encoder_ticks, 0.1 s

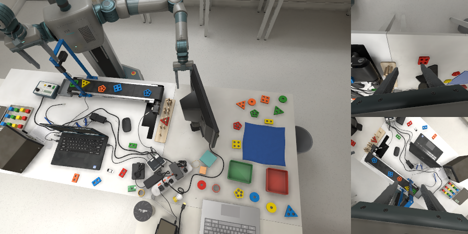R joints 142 21 -104 77 -44 107 -123, 528 -108 545, 0 0 -100, 0 -100 0, 80. L joints 83 79 -91 99 -93 50 0, 641 523 96, 52 -19 -84, 34 94 0, 78. Torso joints 595. Base. Camera 1360 297 1265, -41 7 -91, 35 93 -9
3659,2285,866,2924,1542,3260,647,80,2996,2951,1016,3179,993,2613,2053,78,595,0,0,2048

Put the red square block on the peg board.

3658,2285,865,2923,1541,3260,646,80,2951,2957,1043,3054,1188,2524,1769,78,595,0,0,2048
